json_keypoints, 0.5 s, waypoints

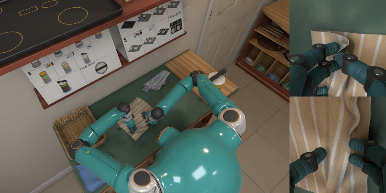R 400 -23 32, 38 7 -92, -91 -16 -38, 29, tips 0 -24 145, 12 22 146, -12 22 146. L 388 99 58, -13 -3 -99, 97 18 -13, 0, tips 0 3 145, 12 -5 147, -12 1 145. Base. Camera -78 271 1148, 48 -29 -83, -55 -84 -3
{"right": {"points": [354.7, -30.8, 143.0, 422.3, -18.7, 41.6, 377.3, -26.8, 22.7], "thumb": [0.0, -24.2, 145.0], "index": [11.5, 22.4, 146.4], "middle": [-11.5, 22.4, 146.4]}, "left": {"points": [404.1, 103.4, 177.1, 398.1, 101.2, 56.9, 378.6, 97.5, 59.6], "thumb": [0.0, 2.8, 145.5], "index": [11.5, -5.3, 146.8], "middle": [-11.5, 1.3, 145.1]}, "base": [0.0, 0.0, 0.000]}

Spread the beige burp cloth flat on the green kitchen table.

{"right": {"points": [354.6, -31.1, 142.9, 422.2, -19.0, 41.4, 377.3, -27.0, 22.5], "thumb": [0.0, -24.5, 145.0], "index": [11.5, 22.3, 146.5], "middle": [-11.5, 22.7, 146.4]}, "left": {"points": [453.7, 112.8, 166.8, 419.8, 106.0, 51.5, 401.5, 102.6, 58.8], "thumb": [0.0, -27.4, 124.3], "index": [11.5, 19.8, 132.1], "middle": [-11.5, 22.3, 132.6]}, "base": [0.1, 0.2, 0.000]}
